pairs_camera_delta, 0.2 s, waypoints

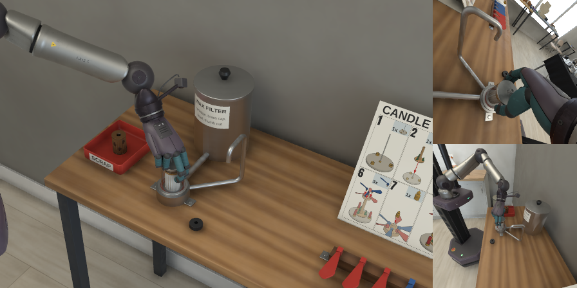R -106 59 1545, -2 76 65, 59 54 -61, 52, tips 16 12 124, 24 79 125, 7 80 125, -10 43 56, -22 42 51. Base. Camera 1133, 3 -76 -64

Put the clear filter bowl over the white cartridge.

position x=+0 y=+2 z=+1 grip=-15 thumb thumb_x=+1 thumb_y=+16 thumb_z=-2 index index_x=-1 index_y=-9 index_z=-1 middle middle_x=+0 middle_y=-7 middle_z=-2 ring ring_x=+0 ring_y=+0 ring_z=+0 little little_x=+1 little_y=+0 little_z=+0 | base forward=+0 left=+0 turn_left=+0.0
